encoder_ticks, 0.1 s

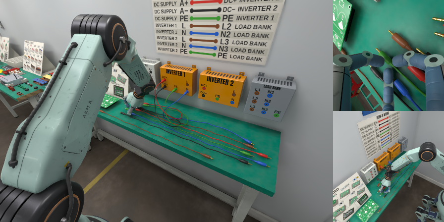R joints -19 39 91 -126 -41 -113, 489 338 14, -1 62 -79, -1 -79 -62, 16, tips 0 -16 132, 14 8 133, -14 8 133. Torso joints 189. Camera -2 -275 519, 66 47 -58, 55 -84 -6
1828,2491,3080,618,1578,757,16,0,-16,132,14,8,133,-14,8,133,189

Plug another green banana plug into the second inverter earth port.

1827,2502,3077,624,1587,747,16,0,-16,132,14,8,132,-14,9,133,189
